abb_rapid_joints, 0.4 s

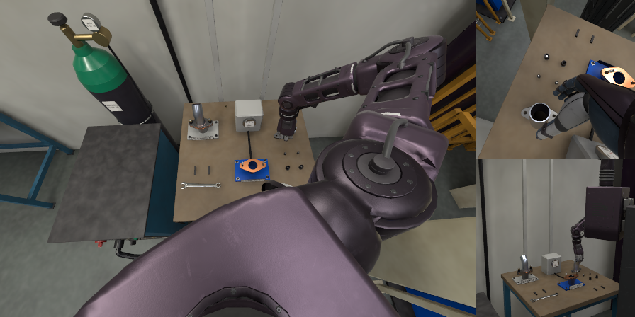R joints 76 74 -120 99 71 -58 -96, 334 -435 132, 31 -57 -76, -60 51 -62, 63, tips 12 2 106, 18 78 106, 3 77 106, -10 77 102, -23 76 91. Torso joints 898. Base. Head -32 66. Camera 100 -35 735, 35 -21 -91, -53 -85 0
MoveAbsJ [75.6,73.9,-120.2,99.5,71.3,-57.8,-96.4], vmax, fine, tool0;
g_MoveTo 63.3;
Set_thumb [12.5,1.6,106.2];
Set_index [17.9,77.8,105.8];
Set_middle [3.4,77.2,105.6];
Set_ring [-10.3,77.3,102.1];
Set_little [-22.8,76.5,91.1];
Set_torso [897.7];
Set_base [0.0,0.0,0.0];
Set_head [-32.1,65.9];

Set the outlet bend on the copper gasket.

MoveAbsJ [69.5,67.7,-120.0,86.2,76.0,-50.3,-102.0], vmax, fine, tool0;
g_MoveTo 51.7;
Set_thumb [13.1,13.5,104.8];
Set_index [16.9,70.4,105.8];
Set_middle [3.4,73.4,105.7];
Set_ring [-10.3,76.9,102.1];
Set_little [-23.1,77.3,90.7];
Set_base [0.0,0.1,0.0];
Set_head [-32.0,65.9];
